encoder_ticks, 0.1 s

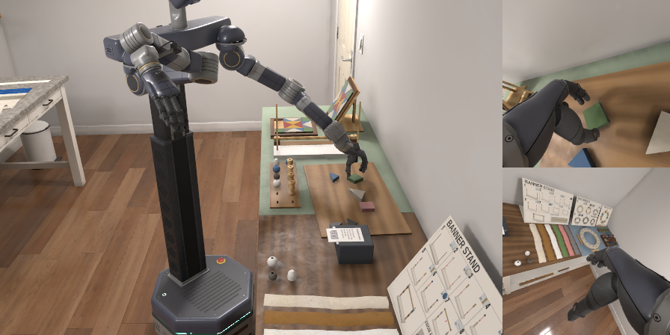R joints -8 107 63 75 -64 -101 -55, 545 -403 537, 3 0 -100, 100 -9 3, 96, tips 15 -12 123, 21 106 124, 4 106 125, -13 107 122, -28 104 102. L joints 48 56 -88 52 22 -73 100, 553 457 51, 0 0 -100, -19 -98 0, 57, tips 15 -10 124, 23 -83 125, 6 -83 125, -10 -40 66, -21 -39 60. Torso joints 758. Base. Camera 1588 -1064 1009, -66 59 -46, 68 73 -4
1955,3263,2765,2899,1317,901,1420,96,15,-12,123,21,106,124,4,106,125,-13,107,122,-28,104,102,2593,2681,1044,2638,2295,1219,3185,57,15,-10,124,23,-83,125,6,-83,125,-10,-40,66,-21,-39,60,758,0,0,2048

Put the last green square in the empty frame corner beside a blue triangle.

1956,3263,2765,2899,1317,901,1420,96,15,-12,123,21,106,124,4,106,125,-13,107,122,-28,104,102,2577,2669,1051,2600,2294,1243,3187,57,15,-10,124,23,-82,125,6,-83,125,-10,-40,66,-21,-39,60,758,0,0,2048
